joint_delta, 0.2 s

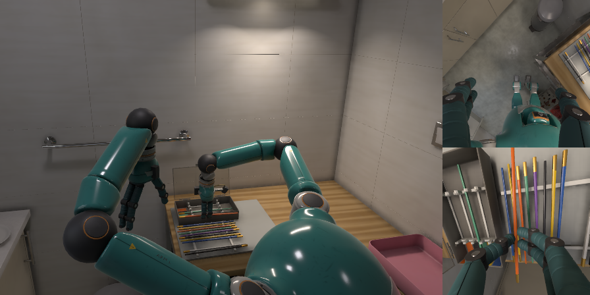R joints 130 86 -97 111 95 -83 -80, 517 -313 86, 12 -14 -98, -64 75 -19, 2, tips 0 -10 145, 12 9 147, -12 8 147. L joints 146 62 -66 95 -56 115 -15, 422 123 339, 0 0 -100, 0 -100 0, 126, tips 0 75 145, 12 -74 147, -12 -74 147. Torso joints 355. Base. Camera -146 742 806, 46 -82 -33, -87 -50 2

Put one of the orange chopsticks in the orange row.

R502506468442431524433498t500506497i500495498m500495498 L500499500499500500500500 B500500500
